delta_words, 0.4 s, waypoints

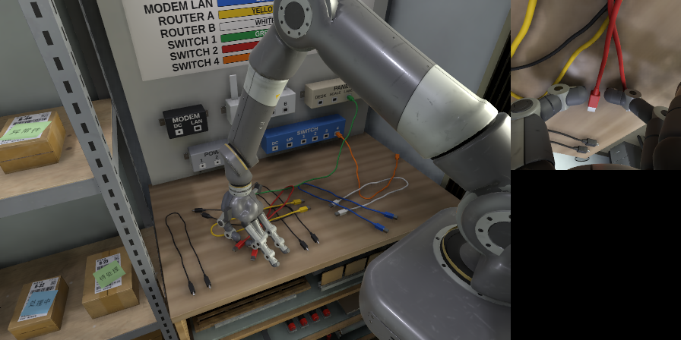R -64 706 609, -2 99 -15, 83 -7 -55, 21, tips 0 -23 158, 30 122 159, 0 21 160, -30 124 157. Base. Camera 711, -2 59 81, 100 4 0

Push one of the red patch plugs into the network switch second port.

R left 4 up 36 near 5 tipaway 0 open 1t500500500i500504496m500500500r500500500 B500500500
